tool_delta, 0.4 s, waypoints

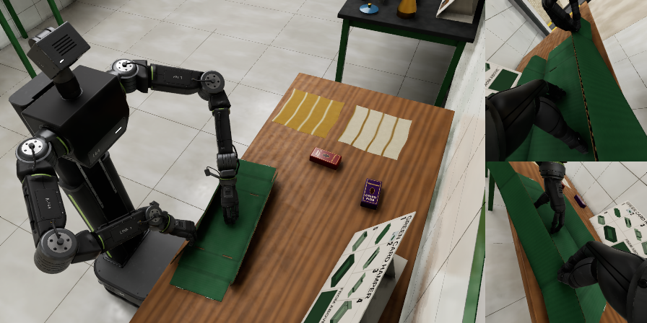R -270 1208 717, 1 100 0, 99 -1 14, 0, tips 13 35 104, 18 42 105, 4 34 100, -11 43 103, -24 44 92. L -142 1260 856, 0 100 1, -2 -1 100, 81, tips 12 11 103, 18 -89 104, 3 -90 105, -11 -90 102, -24 -88 86. Base. Camera 2075, -5 75 66, 100 7 0

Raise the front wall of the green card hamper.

R509487502500500499500t501511496i500494497m499505504r501497499l501501500 L500501504498501500500t500500500i500500500m500501501 B500500500
